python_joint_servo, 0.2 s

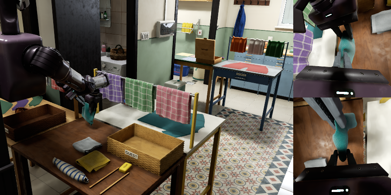R joints 51 -12 -33 33 -66 -62 5, 559 81 149, 0 16 -99, 100 1 1, 28. L joints 58 57 -87 92 -27 4 17, 557 165 181, 39 -58 -72, -88 0 -47, 9. Torso joints 900. Base. Camera -503 -1172 839, 75 57 -34, 61 -79 3
right.servo_j([0.895, -0.212, -0.570, 0.585, -1.160, -1.075, 0.094])
right.gripper.move(0.028)
left.servo_j([1.016, 0.999, -1.523, 1.599, -0.466, 0.076, 0.290])
left.gripper.move(0.009)
torso.move(0.900)
base.move(0.000, 0.000, 0.000)

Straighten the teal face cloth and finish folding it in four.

right.servo_j([0.891, -0.210, -0.565, 0.600, -1.181, -1.088, 0.115])
right.gripper.move(0.025)
left.servo_j([1.014, 1.000, -1.524, 1.601, -0.462, 0.074, 0.288])
left.gripper.move(0.006)
